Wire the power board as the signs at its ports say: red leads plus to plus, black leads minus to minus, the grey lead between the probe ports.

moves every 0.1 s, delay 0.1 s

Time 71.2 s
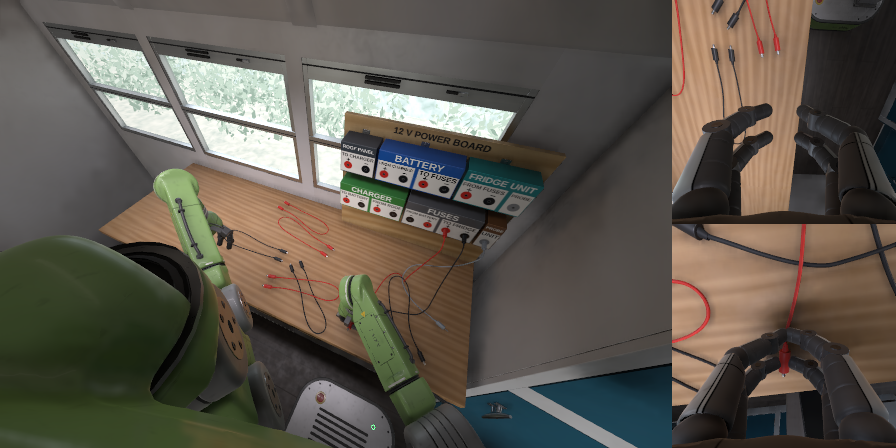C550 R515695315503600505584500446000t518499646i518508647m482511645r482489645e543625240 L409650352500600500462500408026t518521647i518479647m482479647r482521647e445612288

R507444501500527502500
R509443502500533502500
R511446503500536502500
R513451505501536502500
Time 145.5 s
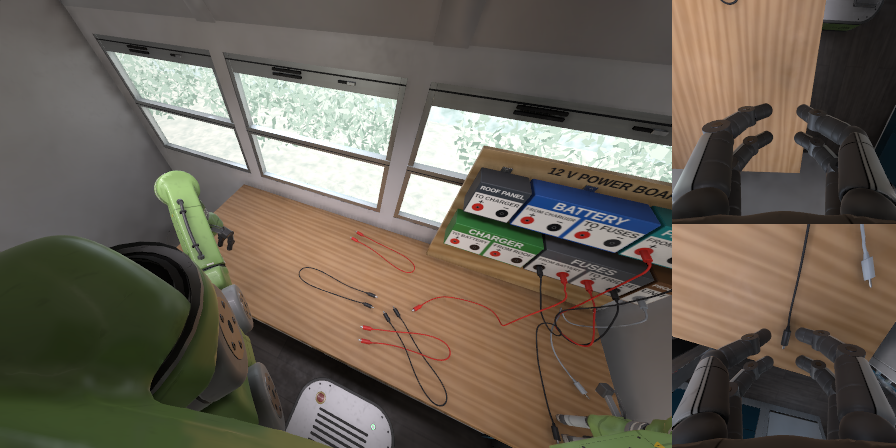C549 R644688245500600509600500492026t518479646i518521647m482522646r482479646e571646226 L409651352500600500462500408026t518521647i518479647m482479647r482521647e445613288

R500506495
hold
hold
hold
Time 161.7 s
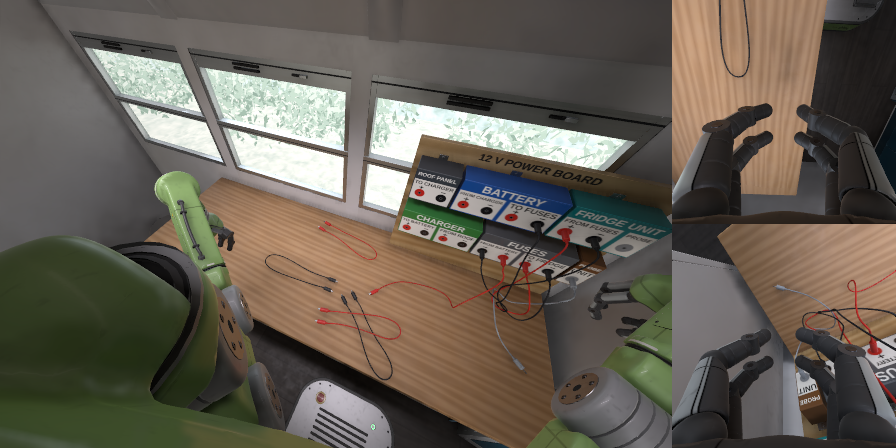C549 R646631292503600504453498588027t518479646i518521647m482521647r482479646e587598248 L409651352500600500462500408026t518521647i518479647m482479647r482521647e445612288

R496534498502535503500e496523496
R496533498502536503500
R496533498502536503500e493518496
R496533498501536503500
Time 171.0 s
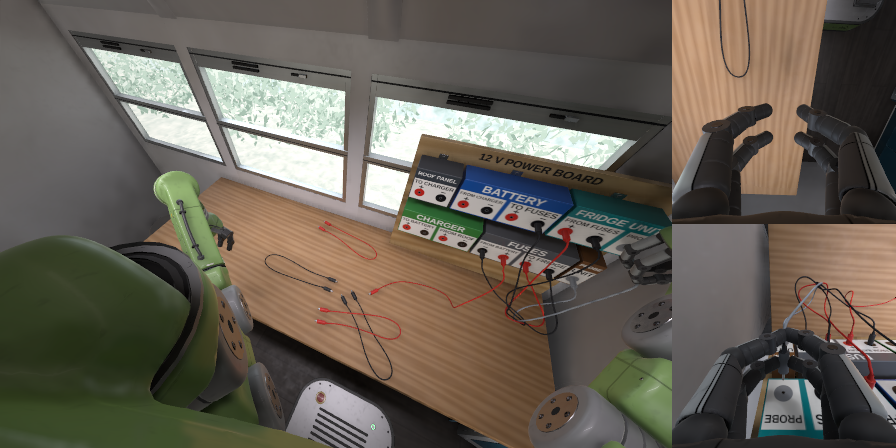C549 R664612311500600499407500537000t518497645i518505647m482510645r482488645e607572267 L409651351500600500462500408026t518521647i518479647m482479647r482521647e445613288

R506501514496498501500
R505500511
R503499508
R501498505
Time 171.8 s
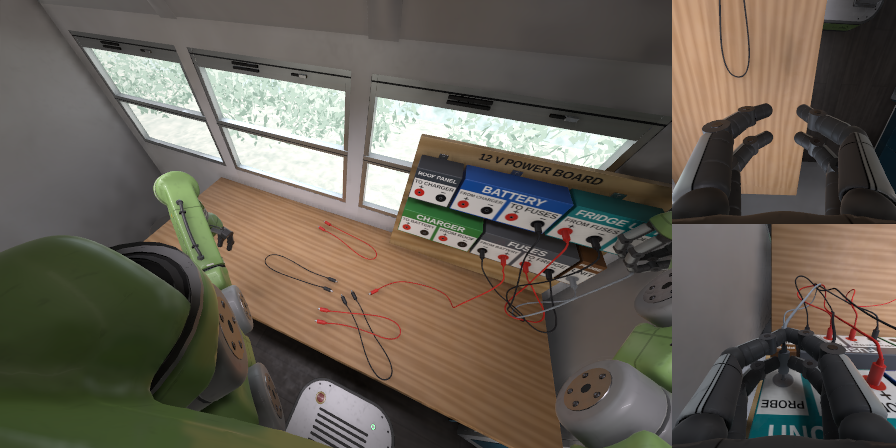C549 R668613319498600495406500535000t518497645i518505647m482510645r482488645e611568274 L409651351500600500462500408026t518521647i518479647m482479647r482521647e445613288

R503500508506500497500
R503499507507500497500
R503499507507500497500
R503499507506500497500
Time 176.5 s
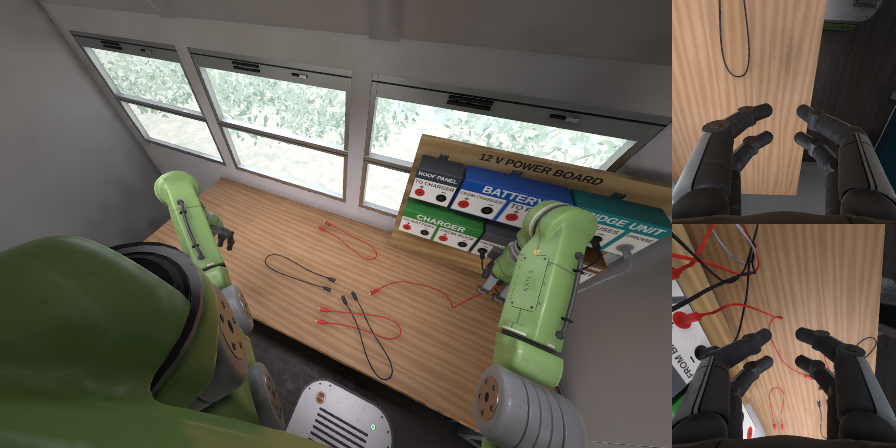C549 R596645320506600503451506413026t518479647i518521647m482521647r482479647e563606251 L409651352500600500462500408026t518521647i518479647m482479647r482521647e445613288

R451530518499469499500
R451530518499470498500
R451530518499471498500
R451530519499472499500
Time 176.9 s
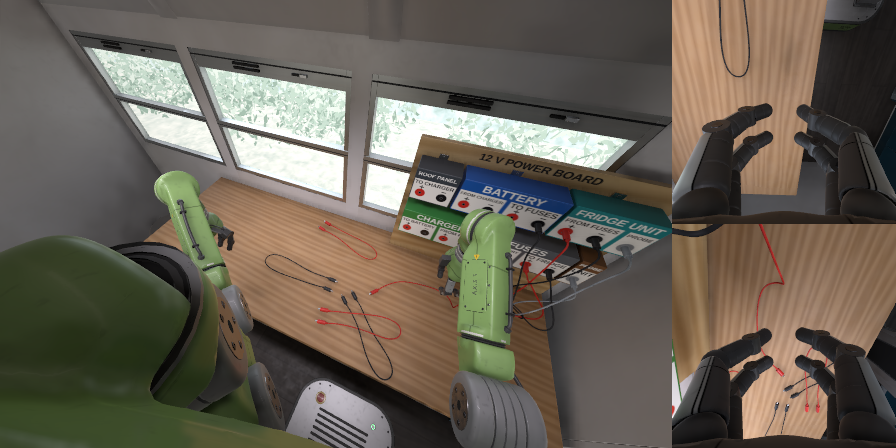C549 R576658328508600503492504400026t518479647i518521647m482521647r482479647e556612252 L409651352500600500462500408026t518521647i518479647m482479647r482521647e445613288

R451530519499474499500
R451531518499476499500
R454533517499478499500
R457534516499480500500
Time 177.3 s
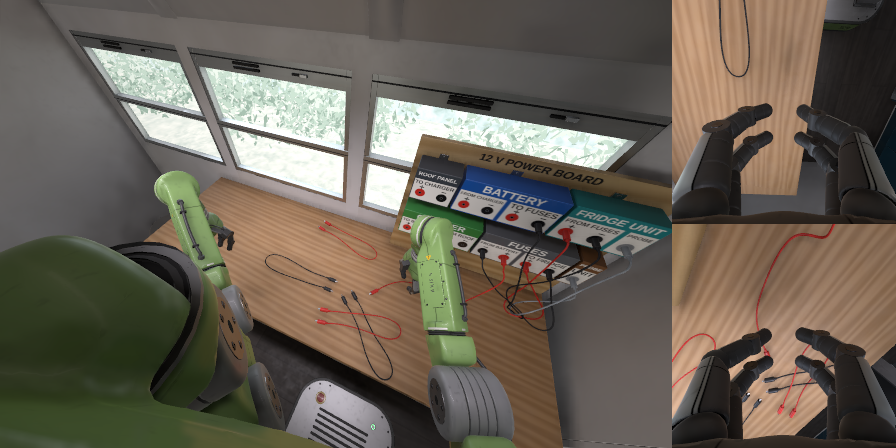C549 R553673337509600503532500405026t518479647i518521647m482521647r482479647e550617257 L409651352500600500462500408026t518521647i518479647m482479647r482521647e445613288

R463534514500484500500
R470532511500488500500
R478528508
R484522506501498501500
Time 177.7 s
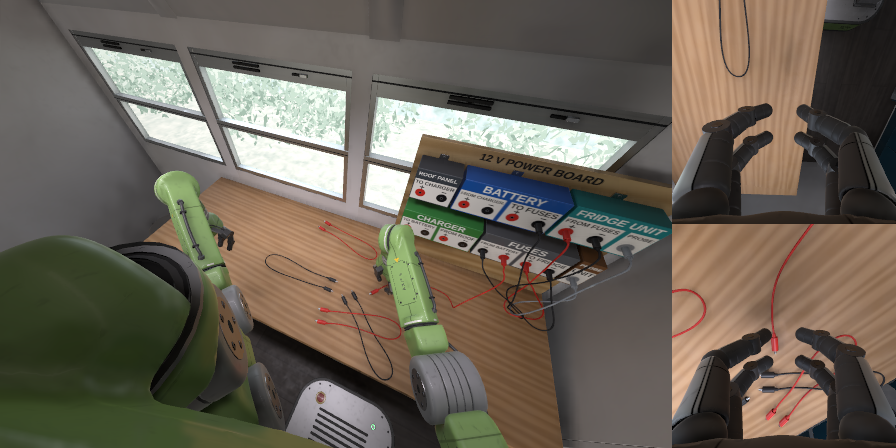C550 R541686341509600503545499411026t518479647i518521647m482521647r482479647e546620262 L409651352500600500462500408026t518521647i518479647m482479647r482521647e446613287

R490516504
R495510502
R498504501
R499501500
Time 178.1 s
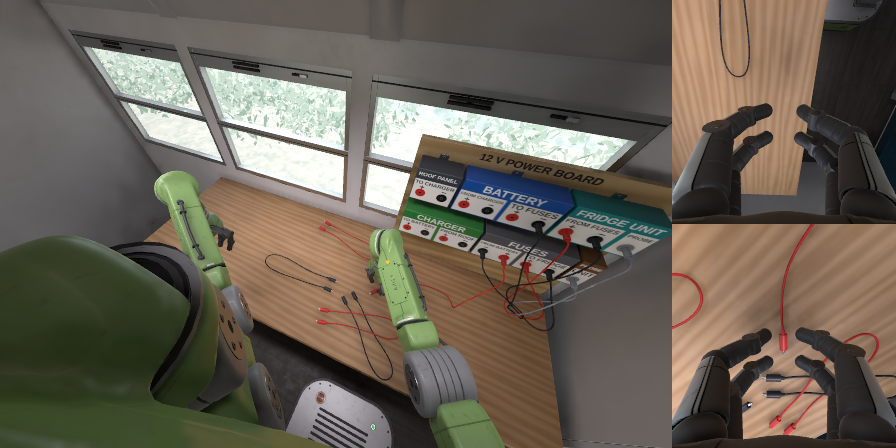C550 R539690343508600504545499411026t518479647i518521647m482521647r482479647e544622264 L409651351500600500462500408026t518521647i518479647m482479647r482521647e446613288

R500500499
hold
hold
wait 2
R501499499
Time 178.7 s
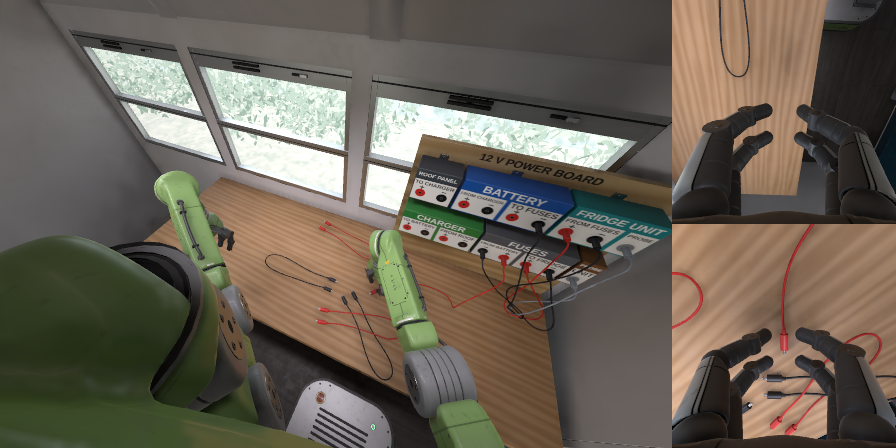C549 R539690343508600504545500411026t518479647i518521647m482521647r482479647e544622264 L409651352500600500462500408026t518521647i518479647m482479647r482521647e446613288

hold
R502499499
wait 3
R501506499
R503512499
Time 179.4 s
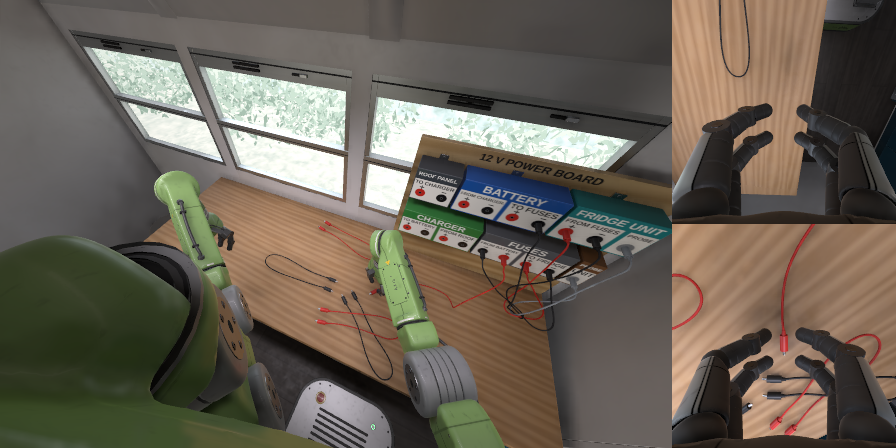C549 R539690343508600504545500411026t518479647i518521647m482521647r482479647e545622264 L409651352500600500462500408026t518521647i518479647m482479647r482521647e445613288

R504516500
R504516500
R502517499
R501516499
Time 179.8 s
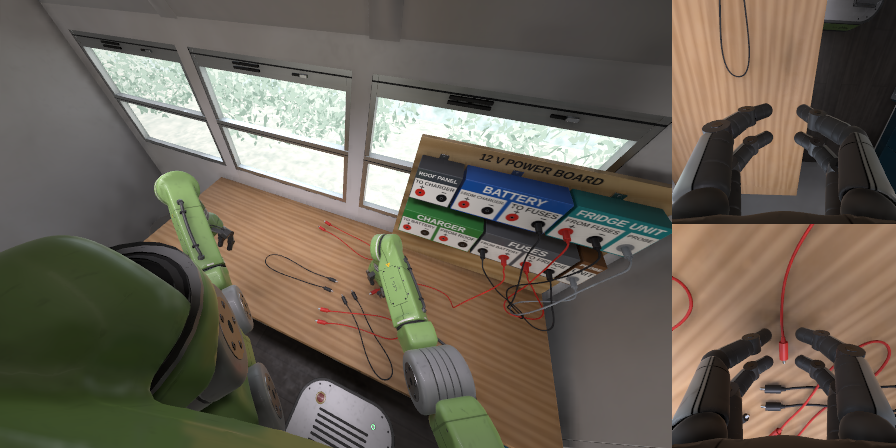C550 R540697343508600504545500411026t518479647i518521647m482521647r482479647e545624265 L409651352500600500462500408026t518521647i518479647m482479647r482521647e445613288

R500512499
R501508499t500504500i500497500m500497500r500504500
R501504499t500506500i500494500m500495500r500506500
R500502499t500506500m500495500r500506500
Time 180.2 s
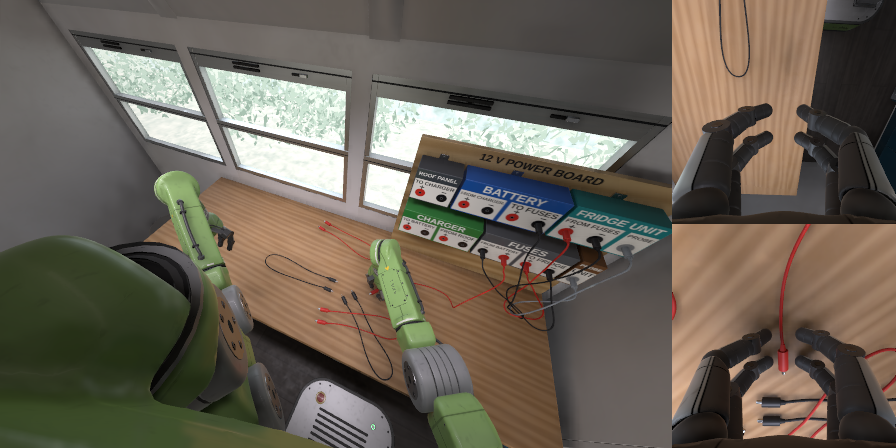C550 R540702343508600504545500411022t518481647i518520647m482520647r482480647e545625265 L409651352500600500462500408026t518521647i518479647m482479647r482521647e446613288

R500501499t500506500i500494500m500495500r500506500
Rt500506500i500494500m500495500r500506500
R501501498t500506500i500494500m500495500r500506500
R501502498t500506500i500494500m500495500r500506500
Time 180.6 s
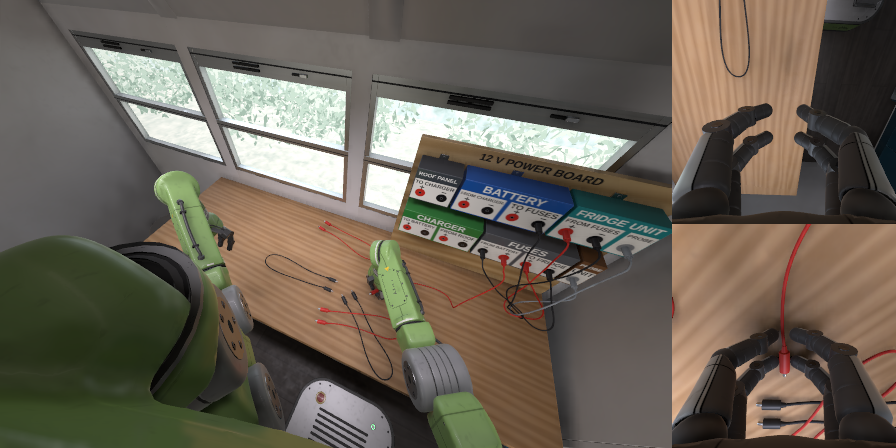C549 R540702343508600504545500411007t518489647i518512647m482514647r482487647e545625265 L409651352500600500462500408026t518521647i518479647m482479647r482521647e446613288

Rt500506499i500494499m500500499r500501499e500505500 Le500499501
R501503498t500502500i500496500m500497499r500503499
R501504498t500511494i500484492m500481492r500519491
R501504498t500524485i500466477m500462478r500538477
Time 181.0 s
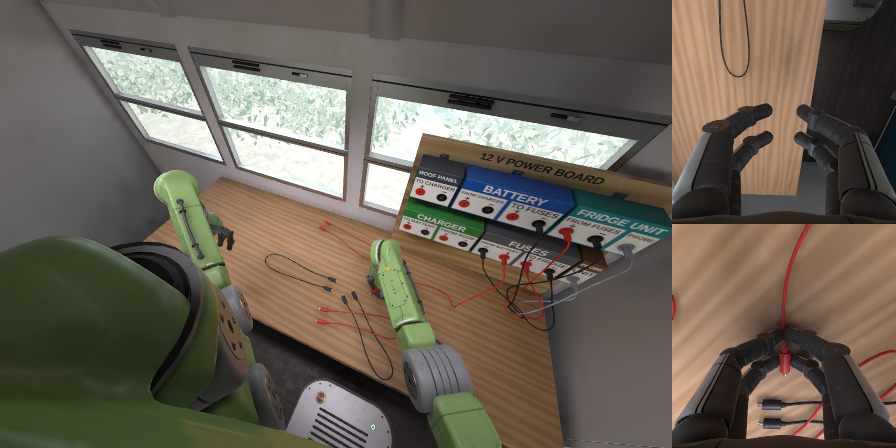C549 R540702344507600504545500411000t518494647i518507647m482514647r482487647e545626266 L409650352500600500462500408026t518521647i518479647m482479647r482521647e446612288

R501505497t500535472i500453457m500449458r500551457
R501506498499500501500t500537468i500451450m500447451r500553450
R501507498t500536469i500451451r500553451
R501507497499500501500t500536470m500447452
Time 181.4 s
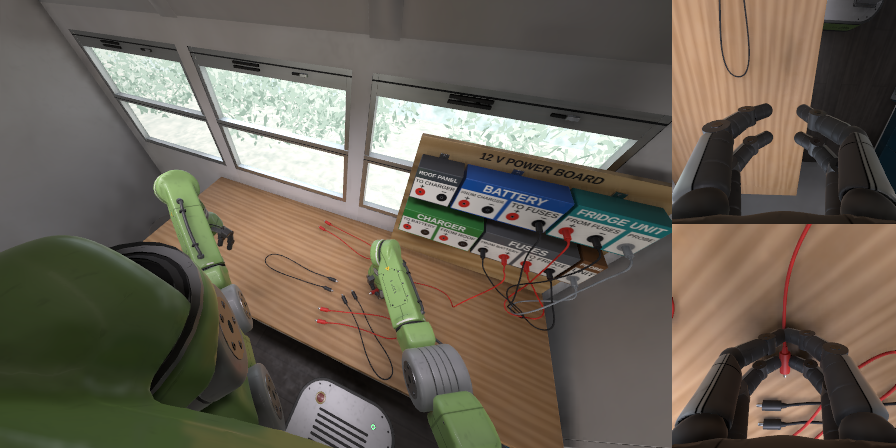C549 R540702344506600504545500411000t518497644i518506646m482512646r482490646e545625267 L409650352500600500462500408026t518521647i518479647m482479647r482521647e446612288

R501507497499500501500r500552452
hold
hold
R501504497499500501500t501535471i500452452m500447453r500551453
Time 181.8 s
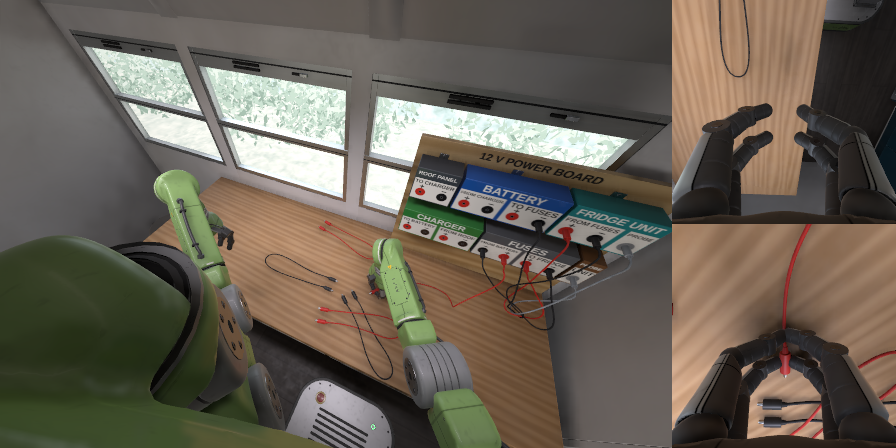C549 R540702344505600503545500411000t518497644i518506646m482512646r482490646e546625267 L409650352500600500462500408026t518521647i518479647m482479647r482521647e446612288

R501500497t501525482i500461469m500457469r500542469
R501499498499500501500t500502496i500489491m500483491r500515491
R501498498t500484502i500512500m500506500r500492500
Rt500482503i500516502m500510501r500489501
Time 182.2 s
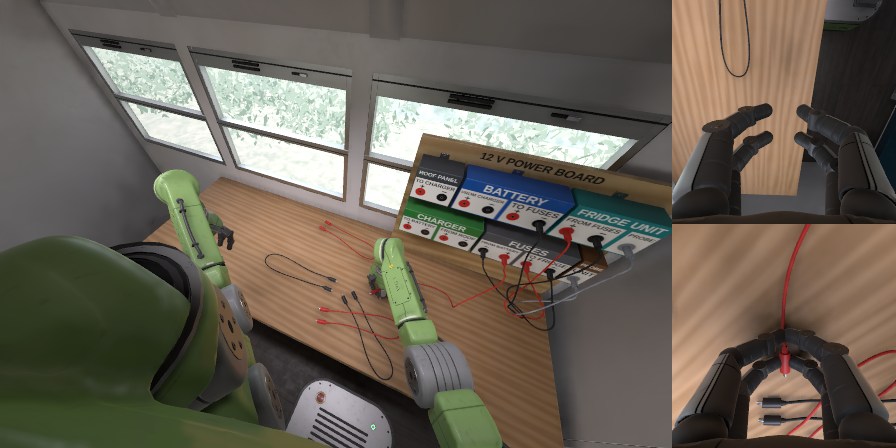C550 R540702343503600501545500411000t518494644i518505644m482512646r482489646e546625266 L409650352500600500462500408026t518521647i518479647m482479647r482521647e446612287

R500497498t500486503m500511501r500488501
R500496499t500495501m500507501r500493501
R500497499m500502500r500498500
R500500499i500501500m500499500r500501500
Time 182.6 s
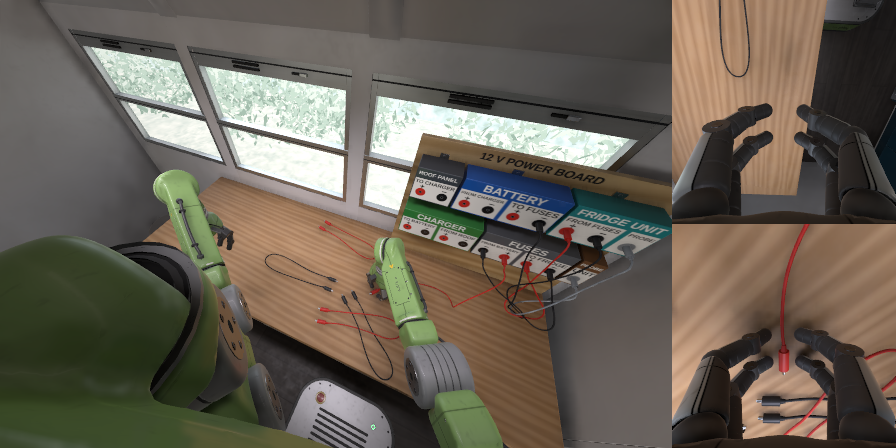C549 R540701343503600502545500411026t518479647i518521647m482522647r482478647e546625267 L409650352500600500462500408026t518521647i518479647m482479647r482521647e446612288

R501502499t500504500i500496500m500497500r500503500
R501502499t500506500i500494500m500495500r500505500
Rt500506500m500495500r500505500
R500501499t500506500i500494500m500495500r500505500
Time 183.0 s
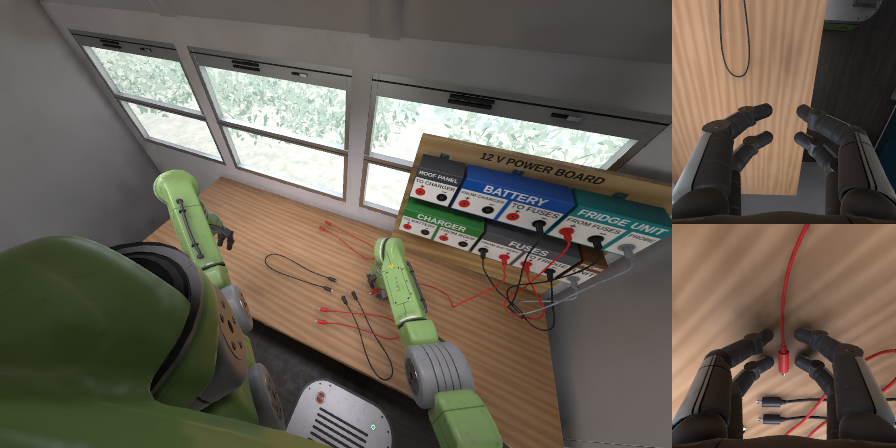C550 R540702343503600501545500411017t518484647i518517647m482519647r482481647e546625266 L409650351500600500462500408026t518521647i518479647m482479647r482521647e446612287

Rt500506500i500494500m500495500r500505500
R500501499t500506500i500494500m500495500r500505500
Rt500506500i500494500m500495500r500505500
R501502498t500506500i500494500m500494500r500505500
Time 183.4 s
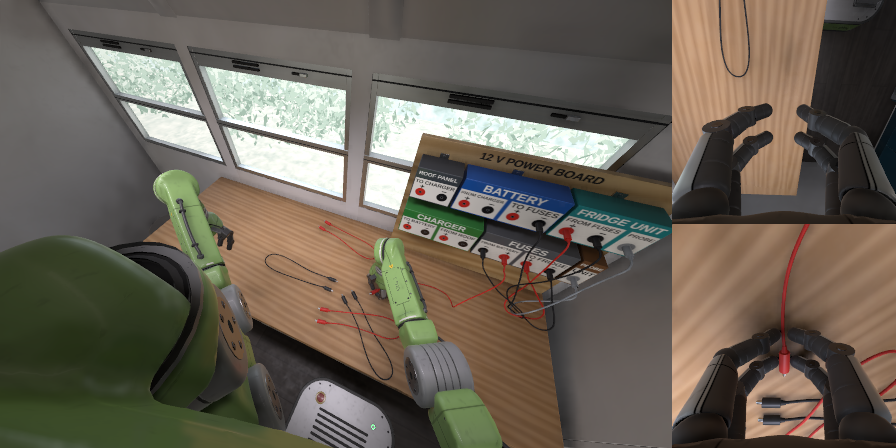C549 R540702343503600502545500411003t518491647i518510647m482514647r482486647e546625267 L409650352500600500462500408026t518521647i518479647m482479647r482521647e446612288

Rt500506500i500494500m500499500r500500499
R501504498t500507499i500493499r500500499
Ri500492498m500500499
R501505499t500519489i500473485m500475488r500525488
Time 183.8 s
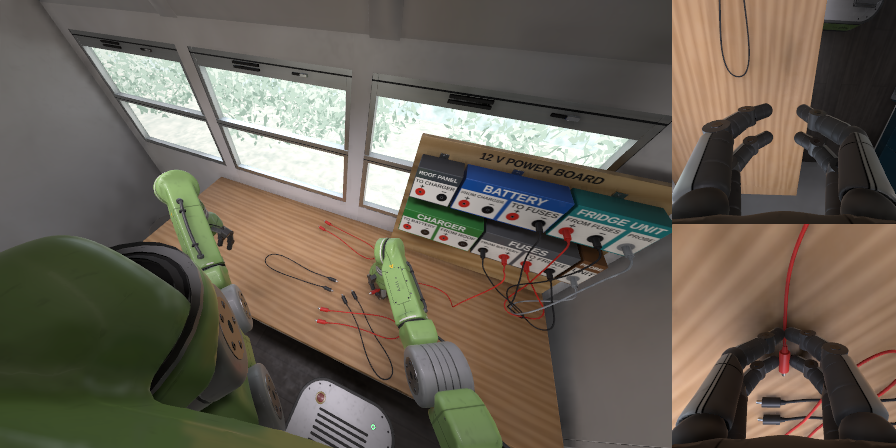C549 R540702344503600502545500411000t518495648i518508648m482514647r482486647e546625267 L409650352500600500462500408026t518521647i518479647m482479647r482521647e446612288

R501507499t500533476i500455464m500455469r500545470
Rt500541464i500446444m500446451r500553452
R501507498t500539466i500447446
Rm500447452r500551453
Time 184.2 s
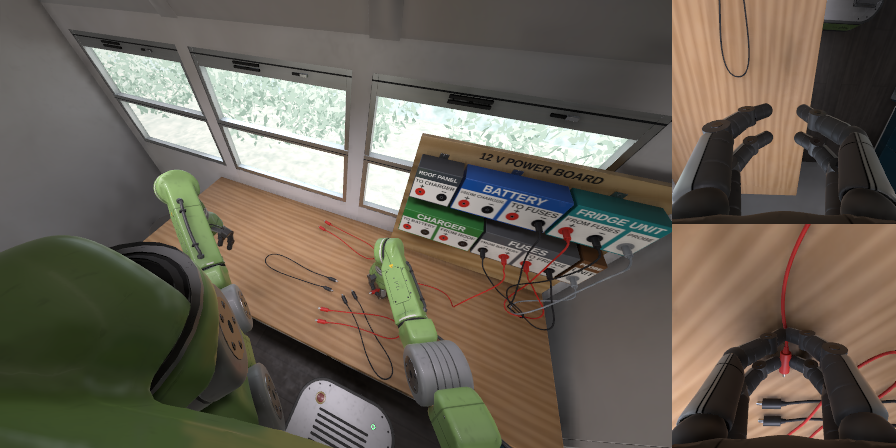C549 R540702344503600502545500411000t518499645i518507647m482512646r482490645e546625268 L409650352500600500462500408026t518521647i518479647m482479647r482521647e446612288

Rt500537468
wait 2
R501500496
R502491495500501500500
R502475493500504500500
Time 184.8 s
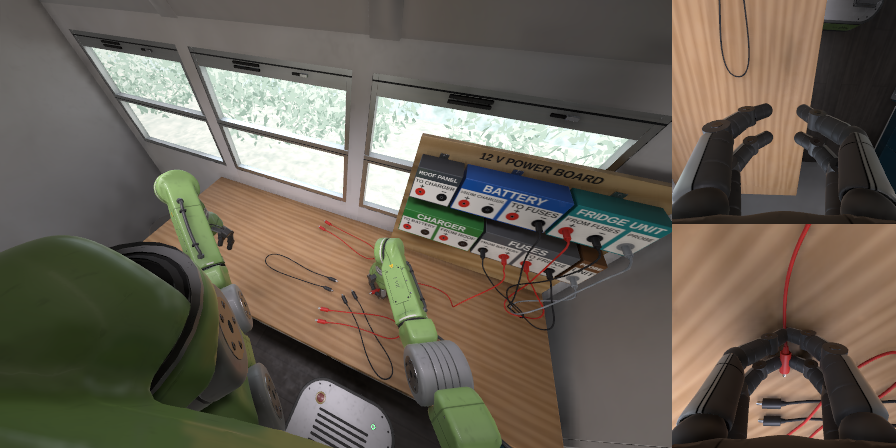C550 R541701343503600501545500411000t518499645i518507647m482512646r482490645e546625266 L409650352500600500462500408026t518521647i518479647m482479647r482521647e446612288

R503459492500508500500
R504447490500515500500
R505440489501523501500
R505436489500530501500
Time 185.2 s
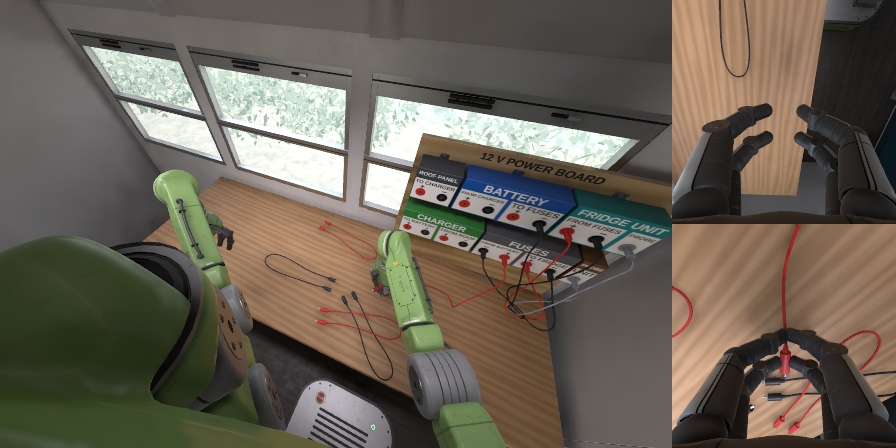C549 R542685340503600502531501405000t518499645i518507647m482512646r482490645e547622261 L409650351500600500462500408026t518521647i518479647m482479647r482521647e446612287

R507436488500534501500
R512439487501536501500
R519444485503537502500
R525450483505537502500
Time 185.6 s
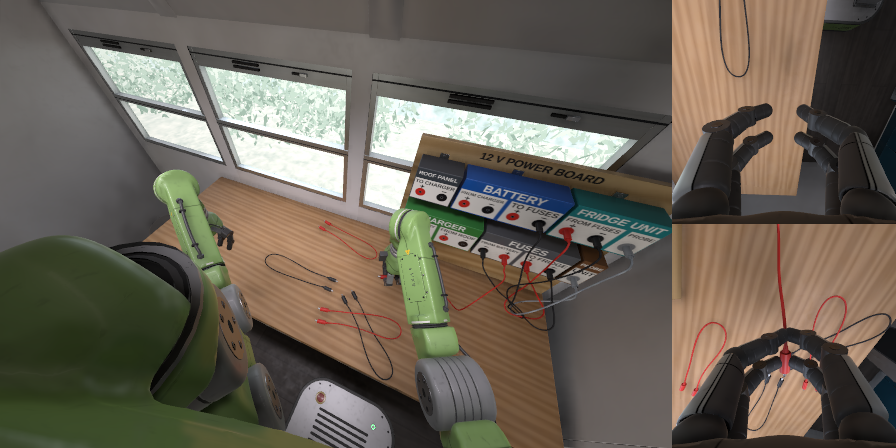C550 R547657334502600504477505403000t518499645i518507647m482512646r482490645e549615257 L409650352500600500462500408026t518521647i518479647m482479647r482521647e446612287

R530456481507537502500
R534462480509537503500
R537465480510537503500
R538468480511536504500
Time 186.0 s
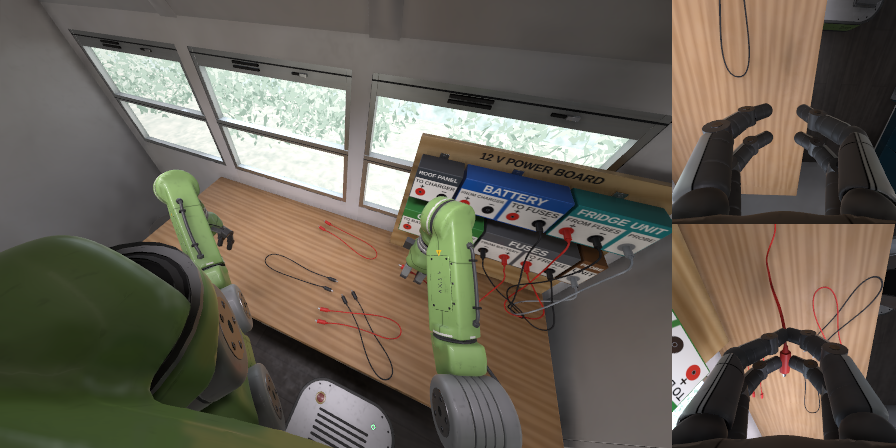C549 R558642329502599515436513424000t518499645i518507647m482512646r482490645e552614249 L409650352500600500462500408026t518521647i518479647m482479647r482521647e445612288

R537468481513535504500
R538468480513534504500
R539467479513534504500
R541466479513534504500
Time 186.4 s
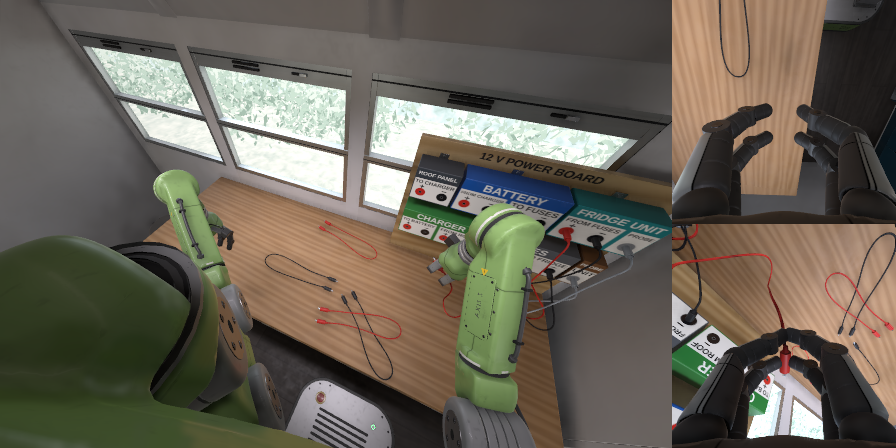C549 R573629321507595530407518466000t518499645i518507647m482512646r482490645e555616242 L409650352500600500462500408026t518521647i518479647m482479647r482521647e445612288

R542466480512533504500
R542467486509530504500
R541471495505526505500
R538479510503522505500
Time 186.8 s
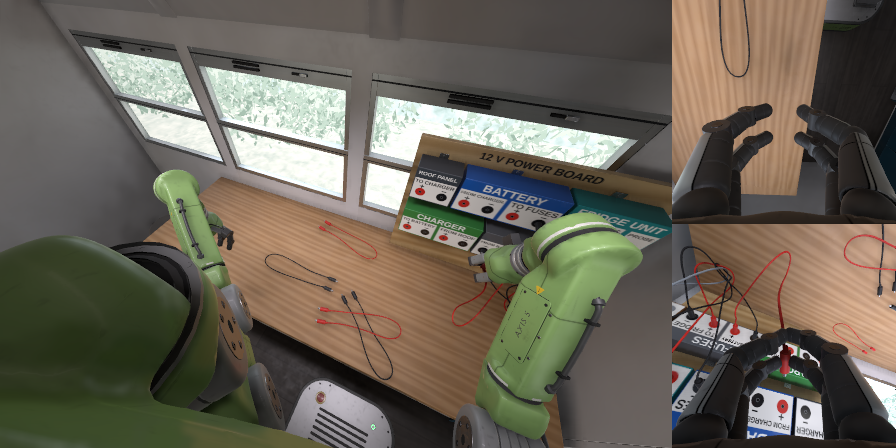C549 R591615316517590539402514513000t518499645i518507647m482512646r482490645e559612243 L409650352500600500462500408026t518521647i518479647m482479647r482521647e445612288

R534486521501518506500
R525494526495513507500
R518498524488508508500
R512500522485505509500
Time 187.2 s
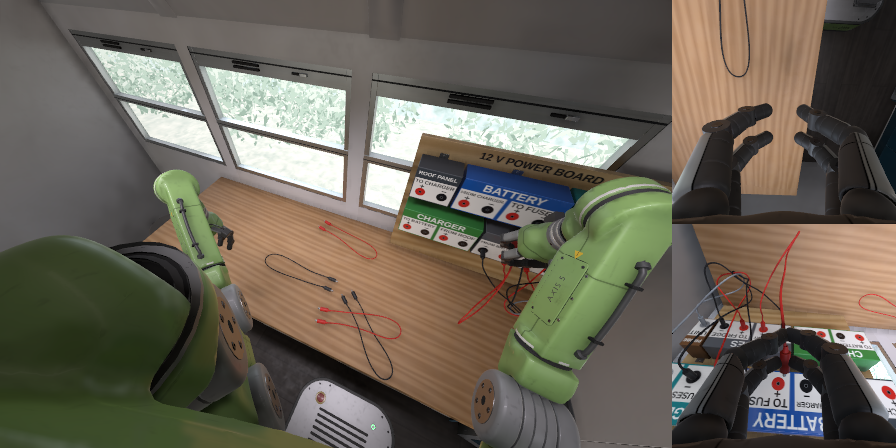C549 R603610324517594531406505535000t518499645i518507647m482512646r482490645e567601255 L409650352500600500462500408026t518521647i518479647m482479647r482521647e445612288

R509500520484503510500
R508501519483501510500
R507501517485500508500
R505501513490499505500
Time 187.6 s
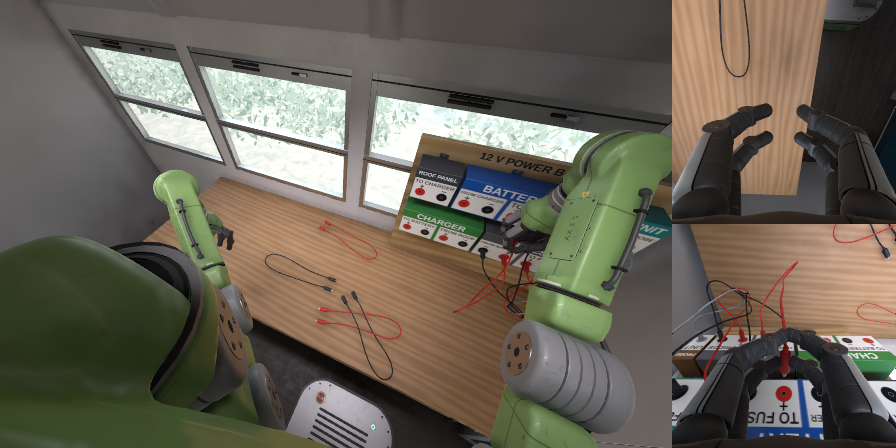C549 R607611332502600504408500538000t518499645i518507647m482512646r482490645e573580267 L409650352500600500462500408026t518521647i518479647m482479647r482521647e445612288

R503500508496499502500
R501499503
R500499500500500500500
hold
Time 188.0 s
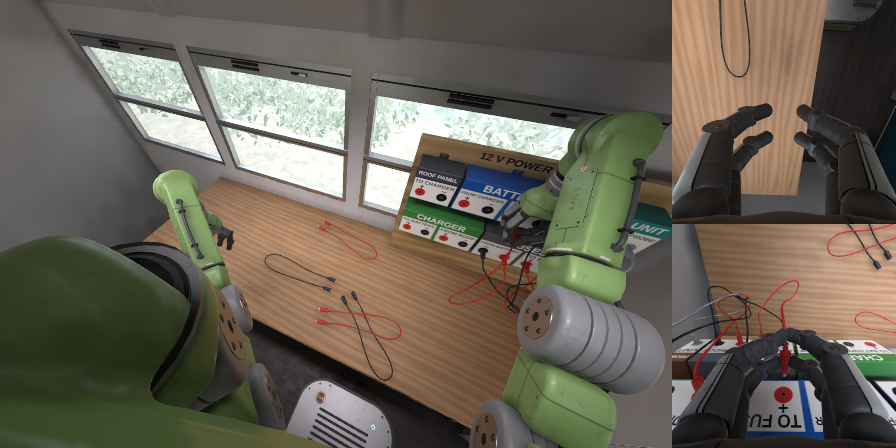C550 R608611335500600500407500538000t518499645i518507647m482512646r482490645e575576270 L409650351500600500462500408026t518521647i518479647m482479647r482521647e445612287

R500500500
hold
hold
hold
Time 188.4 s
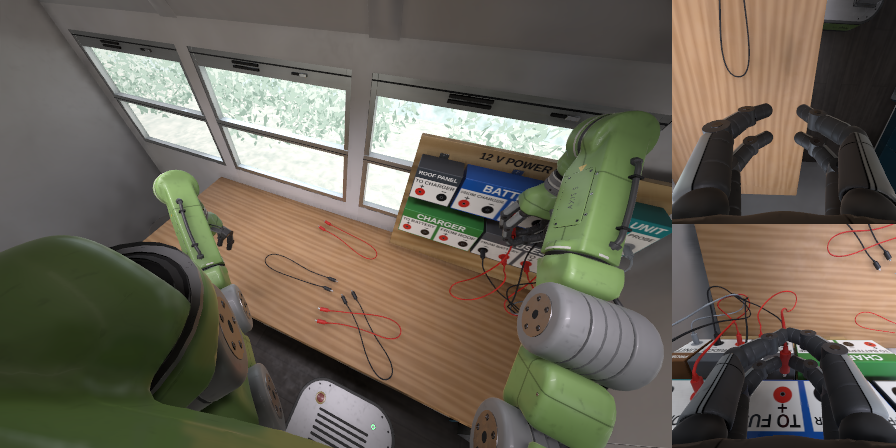C550 R608611335500600500407500538000t518499645i518507647m482512646r482490645e575577271 L409650351500600500462500408026t518521647i518479647m482479647r482521647e445612287

hold
hold
hold
hold
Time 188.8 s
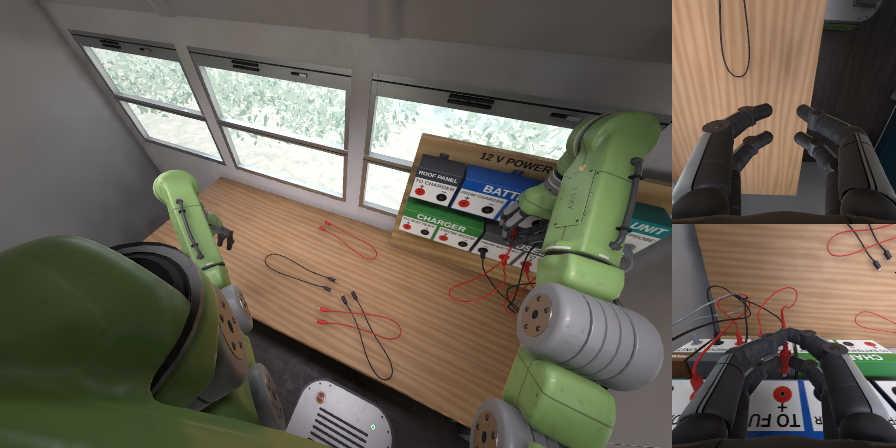C549 R608611335500600500407500538000t518499645i518507647m482512646r482490645e575577271 L409650351500600500462500408026t518521647i518479647m482479647r482521647e445612288

R500499498
hold
hold
hold
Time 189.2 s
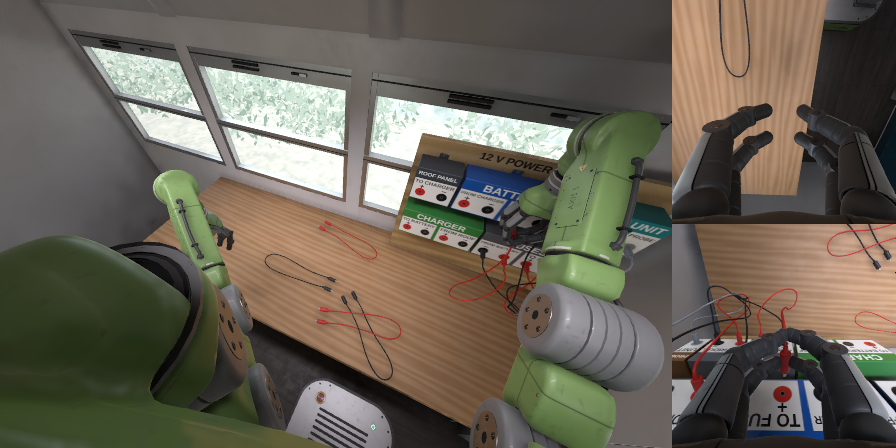C550 R608611335500600500407500538000t518499645i518507647m482512646r482490645e575576271 L409650351500600500462500408026t518521647i518479647m482479647r482521647e445612287

hold
hold
R503500503499499501500
R506500508497498501500
R508500510496497501500
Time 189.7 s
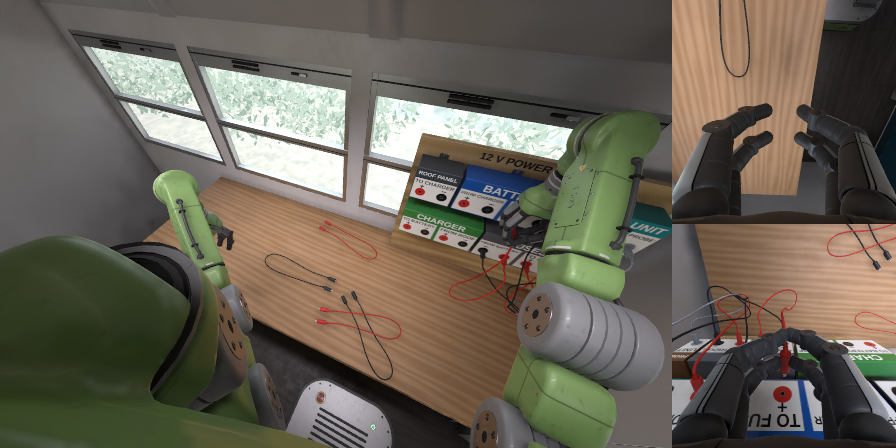C549 R609611336499600499407500537000t518499645i518507647m482512646r482490645e577575274 L409650352500600500462500408026t518521647i518479647m482479647r482521647e445612288

R508500510497497501500
R507500509
R505499508500500500500
R503498506
